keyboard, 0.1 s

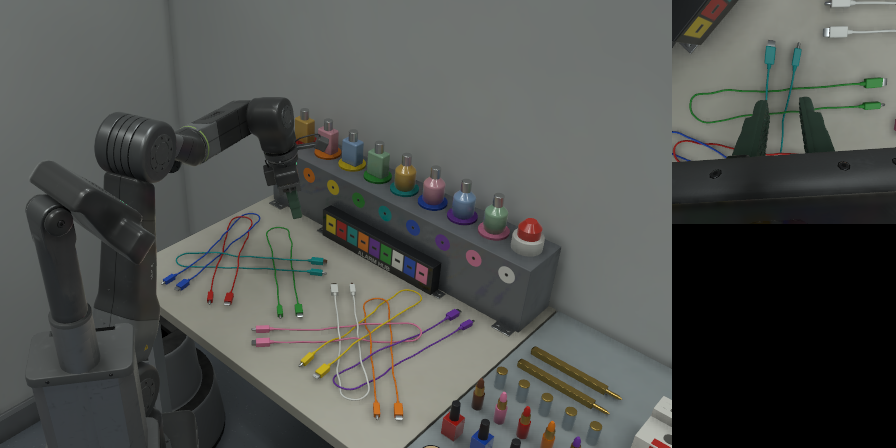R -66 902 1416, 21 98 2, 14 -1 -99, 27. Base. Camera 1068, 1 55 83, 100 -2 0

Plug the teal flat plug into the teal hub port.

> a1 f2 w7 e3 j1
